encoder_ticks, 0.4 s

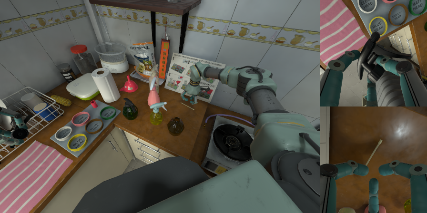R joints 78 46 -99 61 -113 83 51, 573 -416 69, 0 0 -100, -51 86 0, 22, tips 0 -19 132, 16 9 132, -16 10 133. L joints 103 68 -95 107 -113 104 -39, 466 363 300, 11 -14 -98, 70 -69 18, 42, tips 0 14 149, 30 -21 154, -29 -23 153. Torso joints 501. Base. Head -20 49. Camera 100 -26 673, 62 -23 -75, -34 -94 0
2932,2570,921,2742,766,2991,2631,22,0,-19,132,16,9,132,-16,10,133,3225,2824,973,3260,761,3228,1609,42,0,14,149,30,-21,154,-29,-23,153,501,0,0,2048,1820,2602

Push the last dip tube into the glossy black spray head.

2882,2535,933,2667,782,2949,2606,22,0,-19,132,16,9,132,-17,10,133,3225,2823,972,3258,761,3227,1609,27,0,1,143,26,-15,153,-21,-12,151,501,0,0,2048,1820,2602
